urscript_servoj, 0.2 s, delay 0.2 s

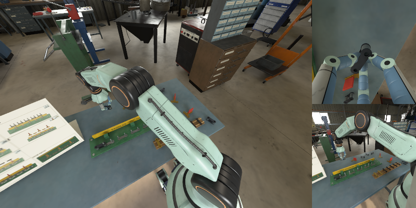R joints -25 47 59 -4 66 44, 572 274 71, 0 0 -100, 95 -31 0, 0, tips 0 -14 146, 4 1 145, -6 2 145. Torso joints 261. Base. Head -28 52. Camera 40 175 642, 54 -29 -79, -47 -88 0
servoj([-0.4382, 0.8255, 1.0249, -0.0677, 1.1523, 0.7741])
rq_move(255)
set_thumb([0.000, -0.014, 0.146])
set_index([0.004, 0.001, 0.145])
set_middle([-0.006, 0.002, 0.145])
set_torso([0.261])
set_base([0.000, 0.000, 0.0000])
set_head([-0.4892, 0.9069])

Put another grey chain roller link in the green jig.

servoj([-0.4582, 0.5676, 1.4977, -0.0760, 0.9327, 0.7122])
rq_move(245)
set_thumb([0.000, 0.001, 0.138])
set_index([-0.014, -0.008, 0.131])
set_middle([0.013, -0.008, 0.132])
set_base([0.000, 0.000, -0.0001])
